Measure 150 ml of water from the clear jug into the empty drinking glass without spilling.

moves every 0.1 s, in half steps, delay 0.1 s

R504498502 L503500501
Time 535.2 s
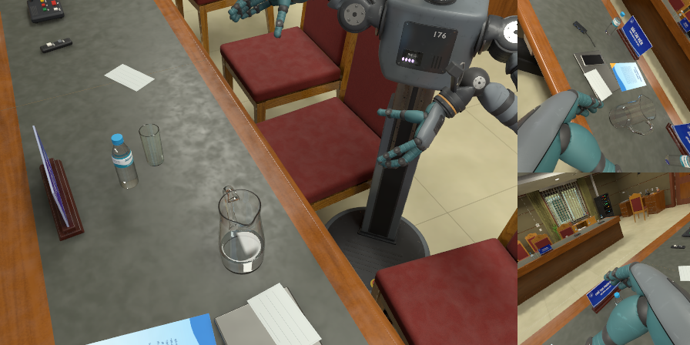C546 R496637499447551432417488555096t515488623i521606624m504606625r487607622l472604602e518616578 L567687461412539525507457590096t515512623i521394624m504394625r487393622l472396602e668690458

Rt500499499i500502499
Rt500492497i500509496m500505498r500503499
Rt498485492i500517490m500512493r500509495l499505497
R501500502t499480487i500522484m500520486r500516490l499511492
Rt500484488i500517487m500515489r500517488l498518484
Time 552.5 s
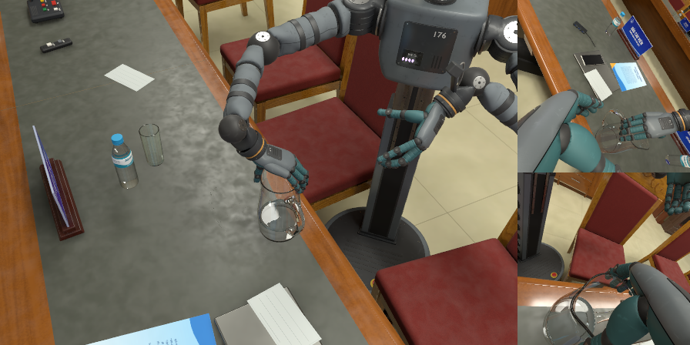C546 R510726465501600508600500496096t519490623i523609622m505603625r488600622l472596606e501665519 L567687461412539525507457590096t515512623i521394624m504394625r487393622l472396602e668690458

Rt498497499i499504497m500505498r500507499l500506497
Rt497489495i498511493m499512495r500513496l500510494
Rt496485491i498514489m499516491r500517492l500514490
Rt496483489i499516488r500510494l499517487
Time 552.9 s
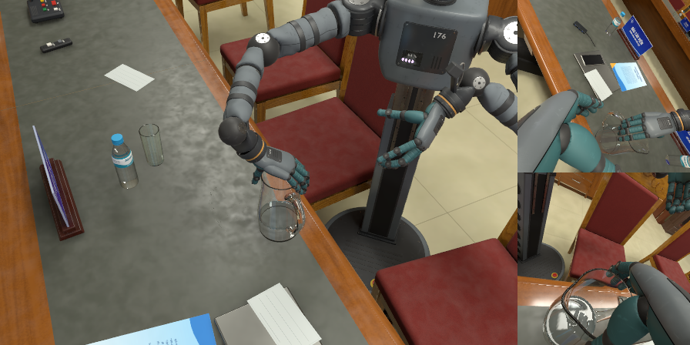C546 R510727464501600509600500496096t517483621i522615618m505609623r488608621l473602603e501666518 L567687461412539525506457590096t515512623i521394624m504394625r487393622l472396602e668690458

R503500505t496493494i500508494m500508494r500507494
Rt501499498i500501499r500506496
Rt502502501i500496504
Ri500495504r500503498l500501499
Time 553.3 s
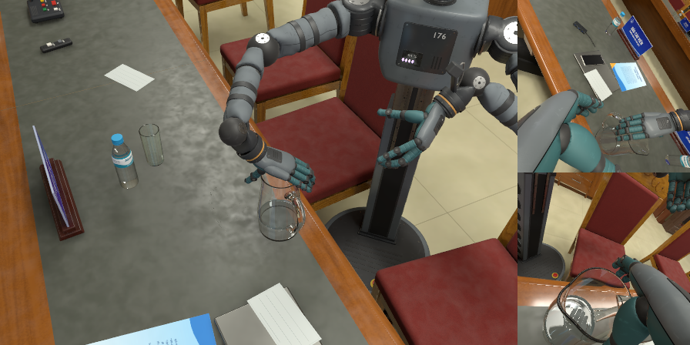C546 R510728465501600509600500496096t513470612i521628608m504623615r488620613l471618591e501666519 L567687461412539525507457590096t515512623i521394624m504394625r487393622l472396602e668690458

Ri500496504
hold
hold
R503490501
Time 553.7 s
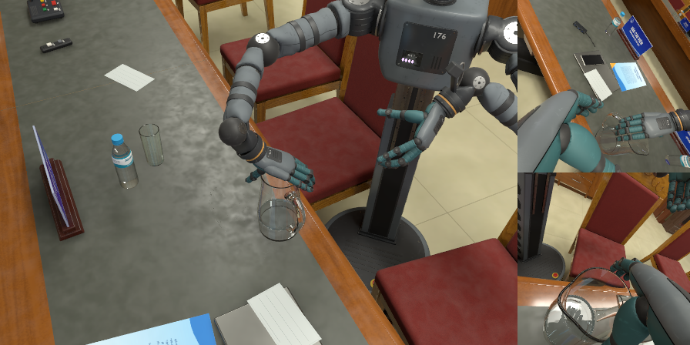C546 R510728465501600509600500496096t515471613i521623613m504623615r488623611l471619590e501666519 L567687461412539525507457590096t515512623i521394624m504394625r487393622l472396602e668690458

R503480501
R504468499
R503458498
R503446498
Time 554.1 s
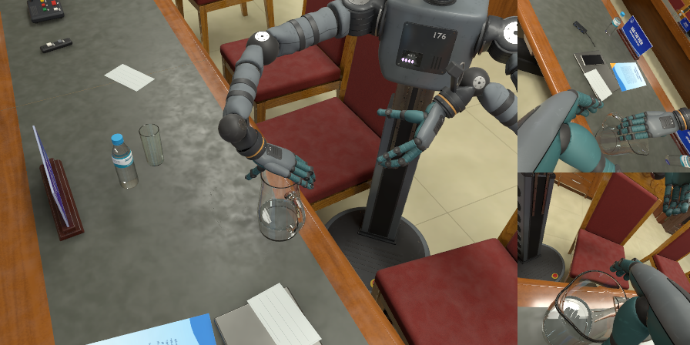C546 R510724464501600509600500496096t515471613i521623614m504623615r488623611l471619590e501664519 L567687461412539525507457590096t515512623i521394624m504394625r487393622l472396602e668690458

R502436496e502470489
R502440496
R503452498
R503474501
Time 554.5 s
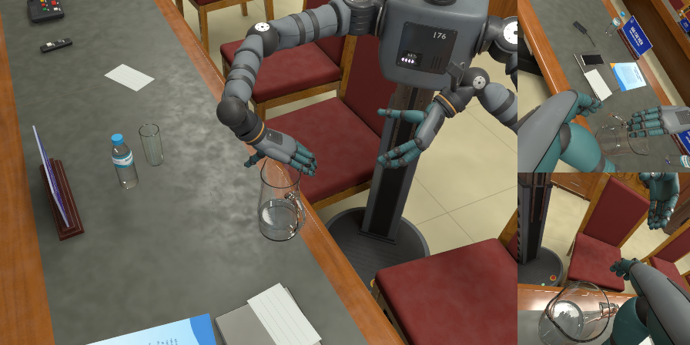C546 R510711463500600509600500496096t515471613i521623614m504623615r488623611l471619590e501659518 L567687461412539525507457590096t515512623i521394624m504394625r487393622l472396602e668690458

hold
R504498502
hold
hold
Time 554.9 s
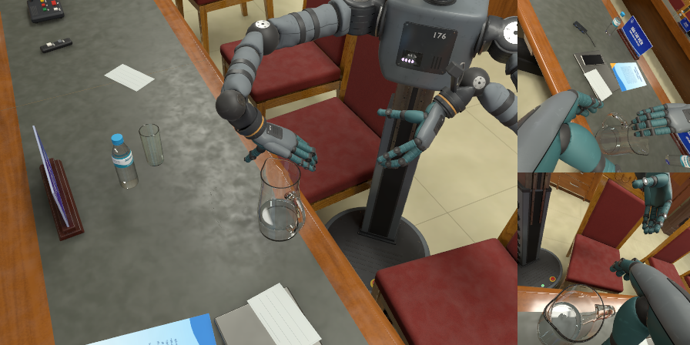C546 R510708463501600509600500496096t515471613i521623614m504623615r488623611l471619590e501657518 L567687461412539525507457590096t515512623i521394624m504394625r487393622l472396602e668690458

Lt517491502i501493497m500497500
Lt548461497i502480490m500484497r499493498l499498499
Lt559431479i504471482m500471491r498479491l496494496
Lt537412459i505469476m500463482r497474486l492488490
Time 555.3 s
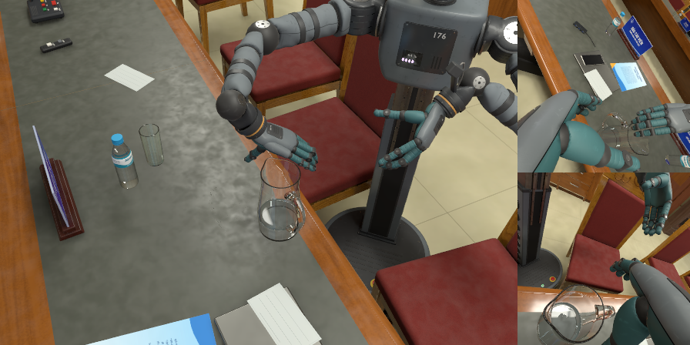C546 R510708463501600509600500496096t515471613i521623614m504623615r488623611l471619590e501657518 L567687461412539525507457590093t549491624i522382619m504383624r487389620l471395602e668690458

Lt499421455m500470481r496473481l491486487
Lt481451470m500485488l492487487
Lt483479488i500498497m501495494r499494495l496494494
Lt491493496i499508506m501502501r500501501l498497497
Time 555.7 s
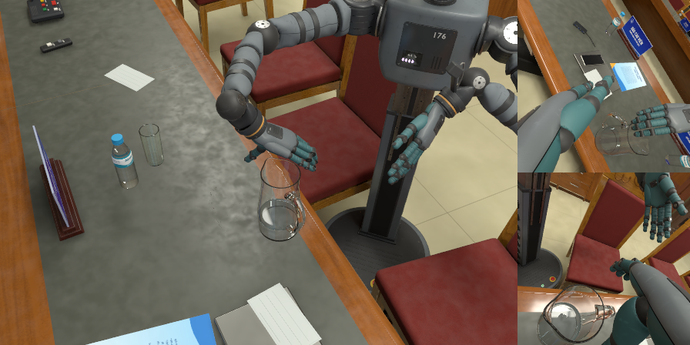C546 R510708463501600509600500496096t515471613i521623614m504623615r488623611l471619590e501657518 L567687461412539525507457590032t564401577i527359600m504349605r483358601l462381590e668690458

Lt499499500i498529514m500520512r501512509
Lt502503503i497548508m500544514r502533513l502517509
Lt504506505i498549495m500553506r503550506l505537509
Lt504505503m500540496r503547495l506545500
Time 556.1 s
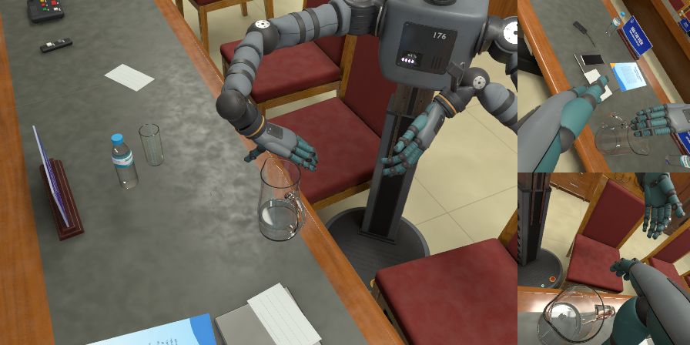C546 R510708463501600509600500496096t515471613i521623614m504623615r488623611l471619590e501657518 L567687461412539525507457590000t561400577i523400615m504382619r485383614l463391597e668690458

Lm500522495r501527493l504530494
Li500503498m500509497
Lm500505498r500504498l501504497
Ll500503498
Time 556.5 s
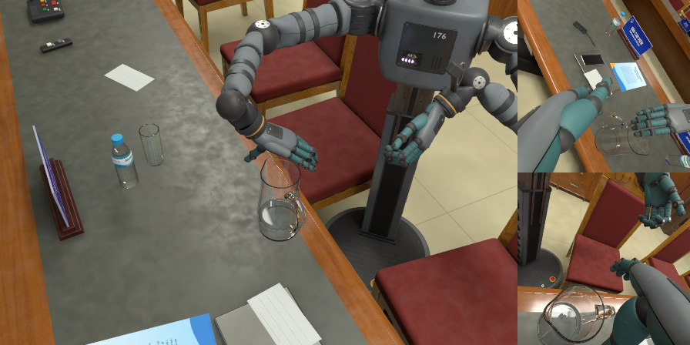C546 R510708463501600509600500496096t515471613i521623614m504623615r488623611l471619590e501657518 L567687461412539525507457590000t564404579i523419605m504414612r486421607l468429593e668690458

Rt500501501i501497502m500499501r500498501 Lm500502499l500502498
Rt500506505i502492506m501495504r499476507l500493506
Rt501511508i502488509m502489508r500437496l503462516
Rt501514508i502487508m502486509r502425469l506429500
Rt501511505i501490505m501488506r503447451l507431467
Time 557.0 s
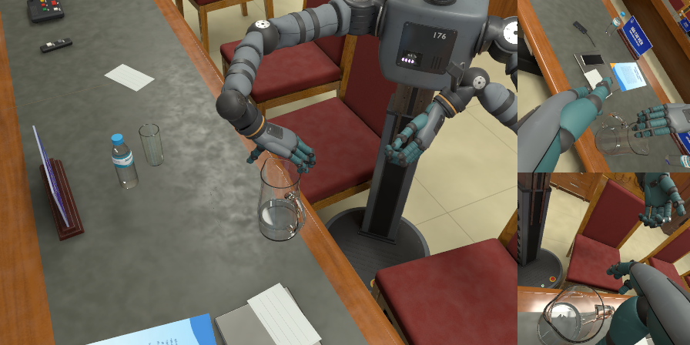C546 R510708463501600509600500496096t515479619i523614621m505616620r487576614l473595604e501657518 L567687461412539525507457590000t564404579i523420605m505416611r487422606l468431591e668690458

Rt499507502r502479464l505460457
Rt499503501m500497501l502491469
Rr500500497l500500489
Rr500500498l500500496
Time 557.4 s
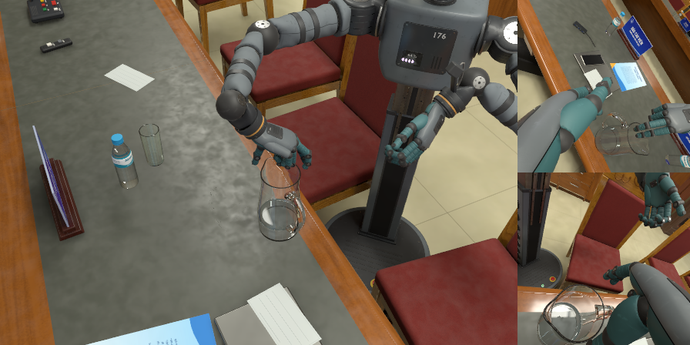C546 R510708463501600509600500496096t515488623i523606624m506606625r490540571l478539562e501657518 L567687461412539525507457590000t564404579i523420605m505416611r487422606l468431591e668690458

Rr500500498
Rr500500498
R500498507502506496500t500504501i500494501m500494500r500500497 L498498501
R496498515505514489500 L492494498499504503500
R491496523509522482500 L485492496499506503500
